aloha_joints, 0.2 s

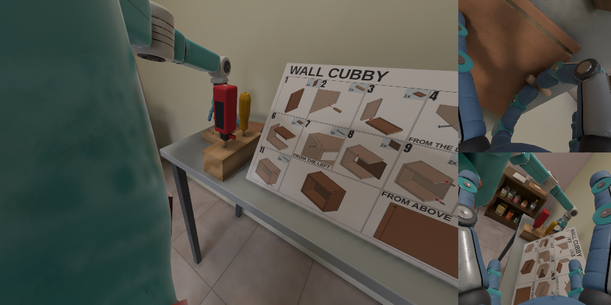R joints 43 36 -12 110 131 -77 61, 342 -94 412, -40 91 -7, 90 37 -24, 126, tips 0 -73 123, 72 0 123, 0 72 123, -72 0 123. L joints 41 66 -48 36 92 -73 0, 441 670 23, 4 -6 -100, -90 -44 -1, 3, tips 0 12 110, 83 0 119, 0 -4 110, -79 0 120. Torso joints 501. Base. Head 60 33. Camera 122 77 296, 43 73 -54, 86 -51 0
[0.724, 1.149, -0.845, 0.634, 1.598, -1.270, -0.007, 0.03, 0.000, 0.012, 0.110, 0.083, 0.000, 0.119, 0.000, -0.004, 0.110, -0.079, 0.000, 0.120, 0.746, 0.622, -0.206, 1.926, 2.287, -1.340, 1.061, 1.00, 0.000, -0.073, 0.123, 0.072, 0.000, 0.123, 0.000, 0.072, 0.123, -0.072, 0.000, 0.123, 0.501, 0.000, 0.000, 0.000, 1.040, 0.569]

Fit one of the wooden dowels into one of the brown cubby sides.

[0.720, 1.152, -0.841, 0.638, 1.601, -1.267, 0.018, 0.00, 0.000, 0.010, 0.109, 0.083, 0.000, 0.119, 0.000, 0.000, 0.107, -0.079, 0.000, 0.120, 0.745, 0.622, -0.206, 1.926, 2.288, -1.340, 1.061, 1.00, 0.000, -0.073, 0.123, 0.072, 0.000, 0.123, 0.000, 0.072, 0.123, -0.072, 0.000, 0.123, 0.501, 0.000, 0.000, 0.000, 1.037, 0.570]
